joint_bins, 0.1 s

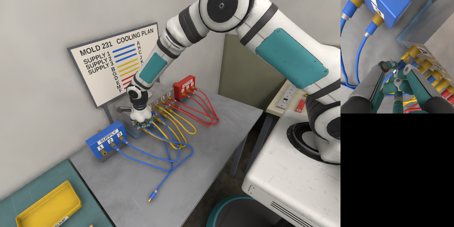R joints -16 46 90 -10 32 125, 682 158 125, 22 -4 -97, -18 -98 0, 14, tips 0 -11 147, -14 4 119, 11 14 150, -5 15 149, 20 7 91. Torso joints 774. Base. Camera 140 459 678, 57 -53 -63, -73 -68 -9

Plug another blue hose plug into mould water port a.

129 131 121 132 136 123 0 128 128 128 128 128 128 128 128 128 128 128 128 128 128 128 128 128 128 128
